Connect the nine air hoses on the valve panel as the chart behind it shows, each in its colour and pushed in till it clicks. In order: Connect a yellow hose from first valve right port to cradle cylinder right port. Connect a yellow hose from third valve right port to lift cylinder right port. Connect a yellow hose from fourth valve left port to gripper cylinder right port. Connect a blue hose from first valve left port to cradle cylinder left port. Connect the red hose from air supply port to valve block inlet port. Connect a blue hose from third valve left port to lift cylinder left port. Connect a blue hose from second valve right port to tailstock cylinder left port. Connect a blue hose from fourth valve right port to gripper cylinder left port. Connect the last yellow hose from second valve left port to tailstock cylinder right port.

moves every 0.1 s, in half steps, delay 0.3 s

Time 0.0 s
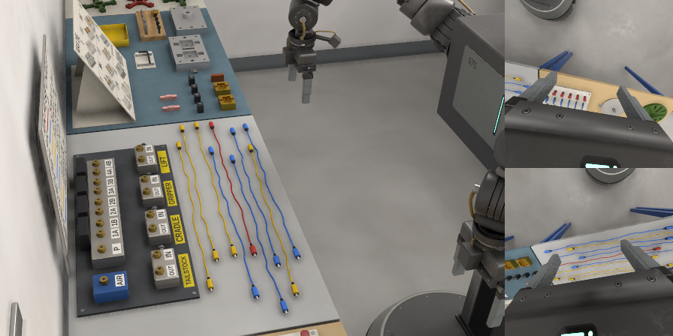C536 R531717635500600500523500403110e557636689 L594710448500600500523500403110e653617450

hold
B500500496
B500500486
B500500471
R500500504 L497498504 B500500457
B500500444
B500500435
R502500504 L499500503 B500500428
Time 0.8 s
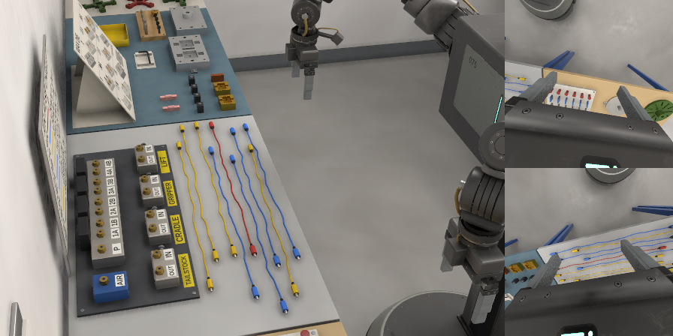C536 R535717644500600500516500401110e565636696 L584711452500600500516500401110e644617451

B500500424
L500500500 B500500420
B500500423
B500500427
B500500435
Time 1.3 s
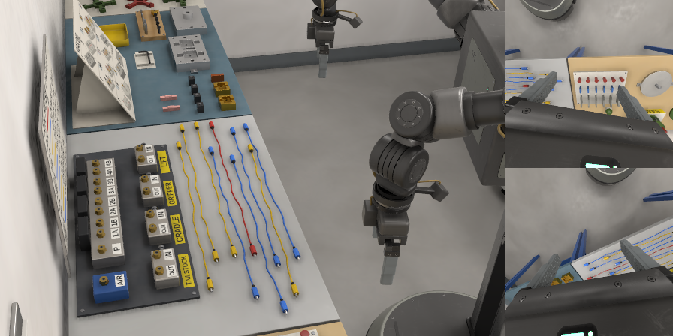C536 R551717672500600500493500400110e589636714 L555711474500600500493500400110e616617458

B500500445
B500500457
R498500496 B500500472
L503502496 B500500487
L502502495 B504500497
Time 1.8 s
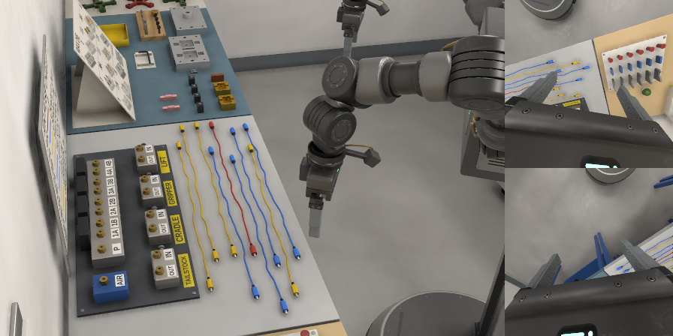C536 R574717696500600500470500405110e622636728 L532710503500600500470500404110e586617473

R498498496 B514500500
B526500500
B538500500
B548500501
B556500500
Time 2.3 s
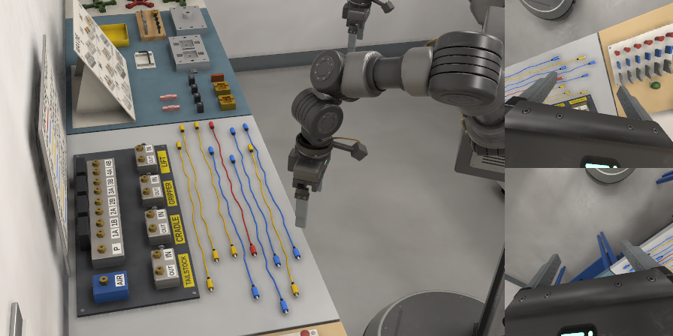C536 R574716700499600500467500406110e624636732 L525710508499600500467500406110e575617479

B563500500
B567500500
B569500500
L498500501 B569500500
B567500500
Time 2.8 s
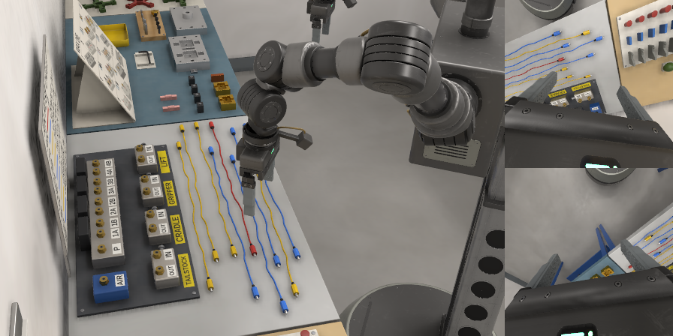C536 R545716710500600500467500406110e596636741 L497710518500600500467500406110e548617489

B563500500
B555500499
B547500499
B536500500
B525500500
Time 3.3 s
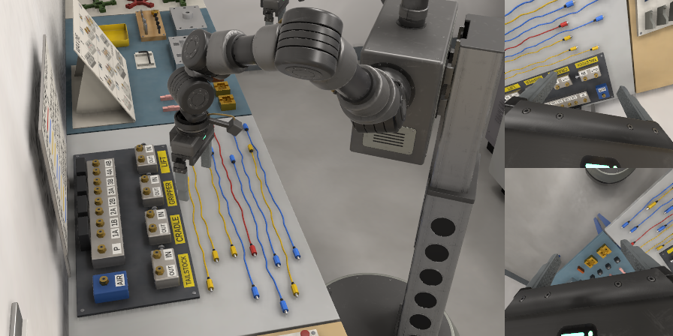C536 R516717720500600500467500406110e570636750 L467711529500600500467500406110e522617498

B512500500
B503500505
B500500516
B500500531
R496500497 L500502496 B500500545
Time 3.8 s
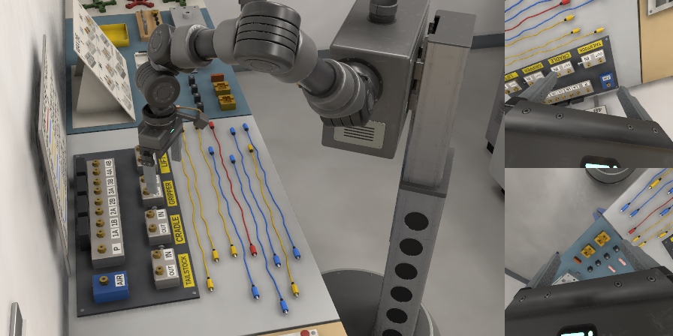C536 R502717725500600500467500406110e554636756 L454711533500600500467500406110e506617503

B499500557
B500500567
R503498496 B500500573
L504498498 B500500577
R499500498 B499500577
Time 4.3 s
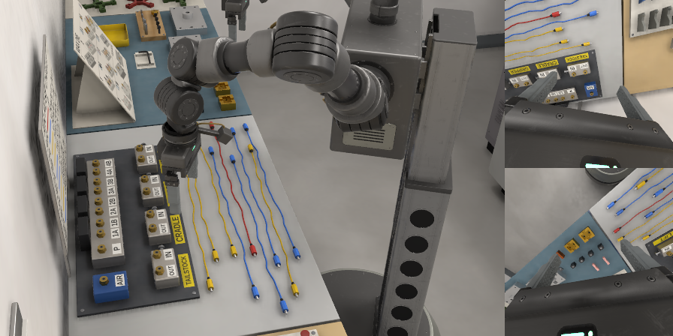C536 R485717709500600500483500401110e531636748 L470711512500600500483500401110e526617491

B500500576
B500500570
B500500562
R502500504 B500500552
B500500539
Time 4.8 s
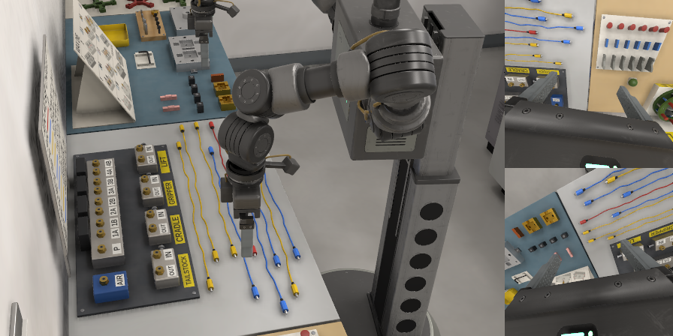C536 R464717677500600500510500400110e497636728 L502711484500600500510500401110e562617478

L497498504 B500500524
R500500504
L496498504
hold
hold
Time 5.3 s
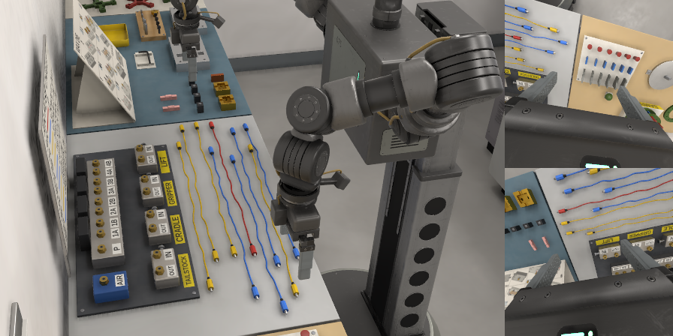C536 R458717662500600500522500402110e484636716 L519711474500600500522500403110e578617476

R500500500
hold
hold
hold
R500498500 L500498500
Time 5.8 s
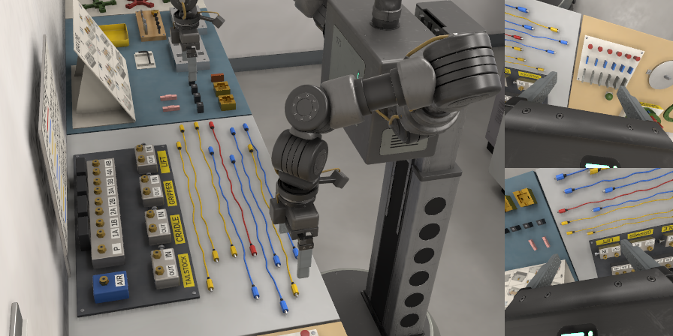C536 R458717662500600500522500402110e484636716 L518710475500600500522500402110e578617476

R500488500e500488500 L500488500e500488500
R500470500e500470500 L500470500e500470500
R500456500e500456500 L500454500e500454500
R501452502e500452500 L501452502e500452500
R501462502e500460500 L501462502e499460498
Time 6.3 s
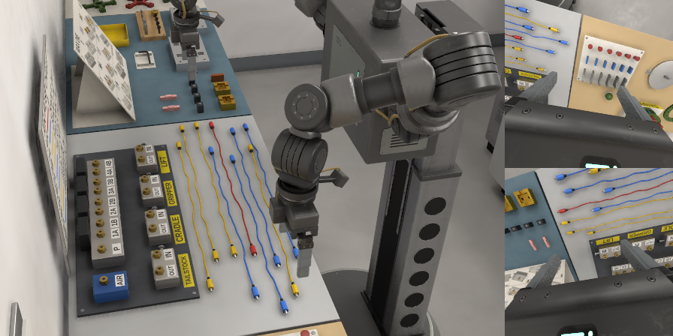C536 R457715662500600500522500402110e484636716 L518709475500600500522500402110e578617477

R500478500 L500478500e499476498
hold
hold
hold
hold
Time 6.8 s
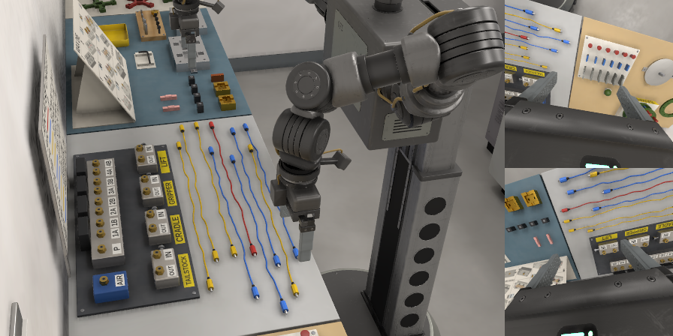C536 R458707663500600500522500402110e484626716 L518700475500600500522500402110e577607476

hold
hold
L503500496501500502500
L507502492502502504500
L515506486505504506500
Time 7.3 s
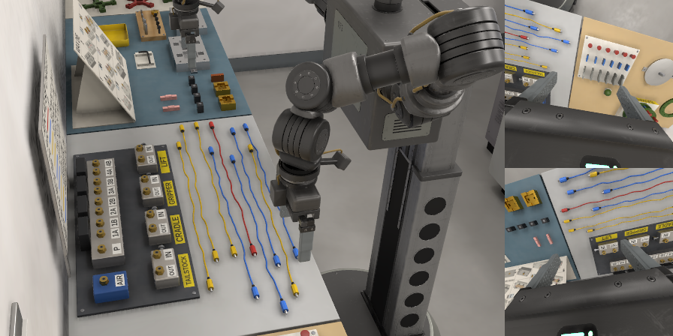C536 R458707663500600500522500402110e484626716 L518700475500600500522500402110e577607476

L520510481507506510500
L524516477509508513500
R502498499 L525524478511510517500e570558460
L527534482514514520500e575576453
L521544489515518521500e572590452
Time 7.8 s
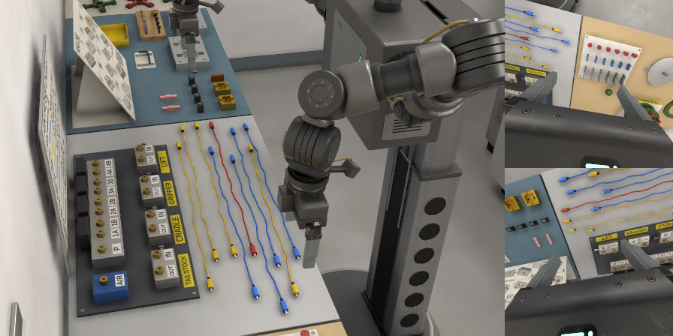C536 R457707662500600500522500402110e484626716 L521702471494600504518505402110e586612472

L513554500516524523500e563604452
L501562515517528525500e557620453
L487568531517534529500e541634457
L469570549516542532500e519640461
L453568566514548533500e496644466
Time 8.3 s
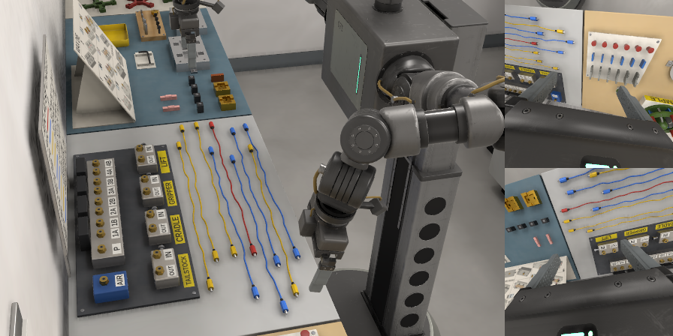C536 R458707662500600500522500402110e484626716 L526711469480596518502519402110e600628463

L438562585513552534500e469644471
L424552603509556536500e448640481
L415536615505560538500e419626487
L414524622502562539500e404612497
L415510628499562538500e393590505
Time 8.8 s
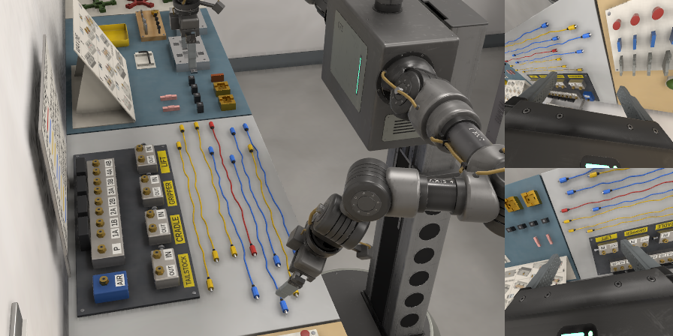C536 R458706662500600500522500402110e485626716 L514728486466584543456526414110e600668453

L423500626497560538500e392570512
L430488623494558537500e386550517
L440482616491556536500e392534521
L451480603489550532500e402520523
L462480589490544530500e413510524
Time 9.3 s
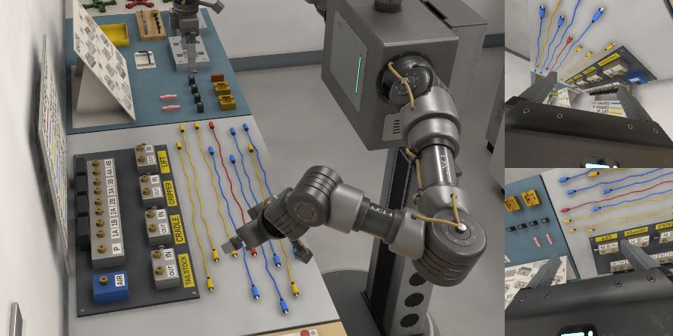C536 R458707662500600500522500402110e485626716 L496731513467574558417507445110e580687454

L470482573492536524500e426502522
L480484557494528519500e444496517
L486488539495518512500
L493492521496510506500
hold
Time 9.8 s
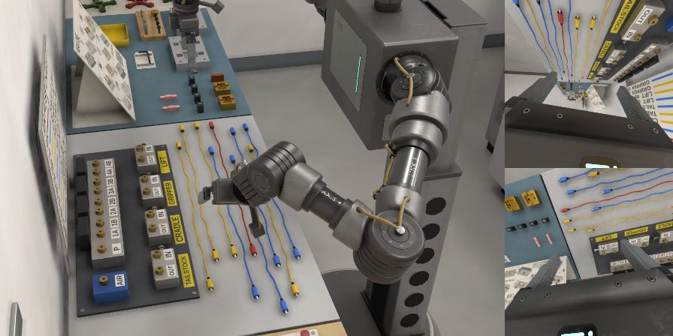C536 R458707662500600500522500402110e484626716 L486727536473571564404482480110e557692459

hold
hold
hold
R496504497499488503500e503492496 L509504509500508500500
R493508495499474503500e504486494 L518508518497516499500
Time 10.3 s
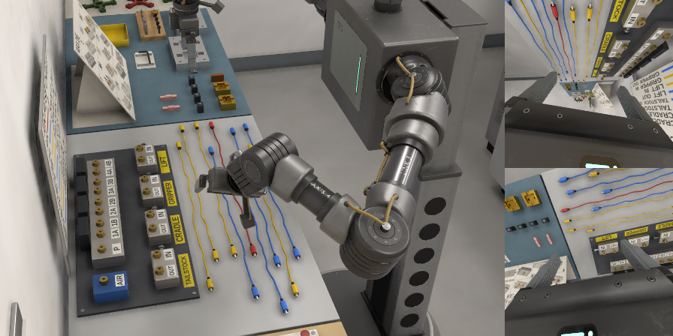C536 R458707662500600500522500402110e484626716 L485726540474572565404477487110e551691461

R488514490498458505500e501490493 L531516529495528498500
R486518485496446509500e498502496 L540518536494536496500e468494512
R484524477494432510500e493512499 L548524541494544496500e462482513
R486526471494424510500e491516500 L550522542492548497500e457468513
R492526466491422509500e486524503 L551524539492552497500e452462515
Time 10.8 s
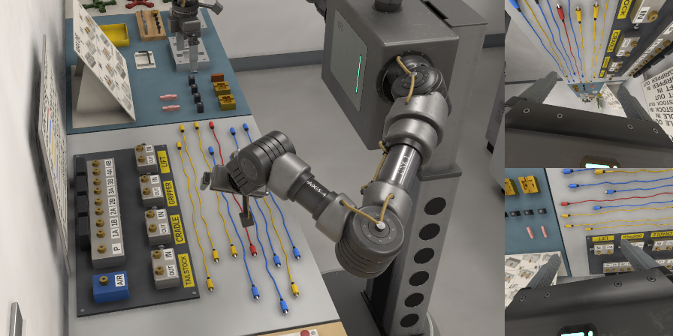C536 R456709661497600498545500411110e485625715 L490728544485574566402478503110e547691463

R497526463490422507500e487528505 L550524533492552497500e450468521
R503526462489422505500 L548524528493552499500e447466524
R509526460489420505500 L546522524493552499500e446462527
R518526460487420505500 L540522518493552499500e446460531
R524528463487420502460 L539522514493550499460e444464535
